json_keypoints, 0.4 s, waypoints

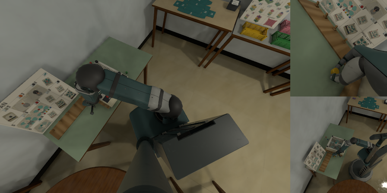R 371 496 757, 0 0 -100, 56 83 0, 8, tips 15 30 124, 15 63 126, 6 43 74. Base. Camera -8 152 1573, 34 -13 -93, -37 -93 0
{"arm": {"points": [371.4, 495.9, 876.8, 363.3, 484.2, 756.8, 378.9, 507.5, 756.7], "thumb": [15.4, 30.3, 124.5], "index": [15.3, 63.2, 125.6], "middle": [6.3, 43.3, 74.5]}, "base": [0.0, 0.0, 0.000]}

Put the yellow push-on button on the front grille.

{"arm": {"points": [370.6, 495.3, 880.9, 365.1, 486.9, 761.0, 376.4, 503.3, 760.9], "thumb": [16.5, 42.3, 120.4], "index": [17.2, 52.1, 121.5], "middle": [6.3, 43.4, 69.8]}, "base": [1.2, 0.0, 0.000]}
